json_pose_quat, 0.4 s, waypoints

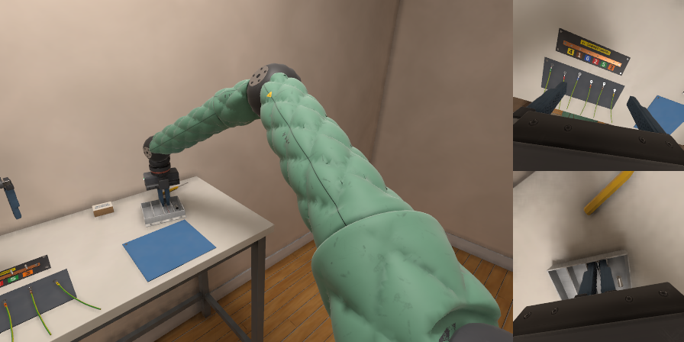R 959 -526 16, 6 -3 -100, -37 -93 1, 8. L 899 -68 179, 0 0 -100, 0 -100 0, 110. Camera 127 -73 526, 60 -69 -40, -75 -66 1
{"right": {"position": [0.959, -0.526, 0.016], "rotation": [0.010, 0.982, -0.188, 0.031], "gripper": 0.008}, "left": {"position": [0.899, -0.068, 0.179], "rotation": [0.001, -1.000, 0.000, 0.001], "gripper": 0.110}}

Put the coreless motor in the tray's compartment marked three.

{"right": {"position": [0.959, -0.526, 0.020], "gripper": 0.009}, "left": {"rotation": [0.001, -1.000, 0.000, 0.000]}}
